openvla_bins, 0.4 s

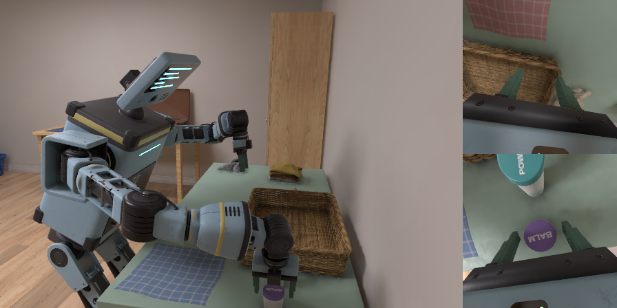R 114 362 888, 4 85 53, 98 7 -17, 80. L 54 56 1420, 13 98 12, 24 -15 96, 60. Base. Camera 622, 1 -97 -25

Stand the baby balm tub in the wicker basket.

128 140 131 128 128 128 186 128 128 128 128 128 128 139 128 128 128
